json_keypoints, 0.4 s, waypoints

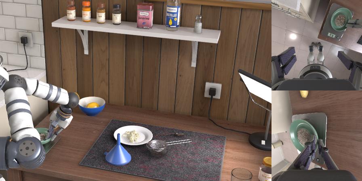R 439 -237 61, 17 44 -88, -31 -82 -48, 8. L 343 -14 275, 0 0 -100, 0 -100 0, 120. Camera -1194 -498 998, 92 -7 -40, -6 -100 3
{"right": {"points": [418.4, -290.5, 166.2, 443.3, -225.7, 67.4, 434.8, -248.6, 54.1]}, "left": {"points": [343.4, -13.6, 395.2, 343.5, -83.7, 275.3, 343.4, 56.3, 275.2]}}

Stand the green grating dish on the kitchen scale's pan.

{"right": {"points": [415.9, -285.1, 151.0, 439.5, -222.4, 51.0, 433.5, -238.8, 41.3]}, "left": {"points": [343.5, -13.7, 394.9, 343.8, -83.9, 275.0, 343.6, 56.1, 274.8]}}
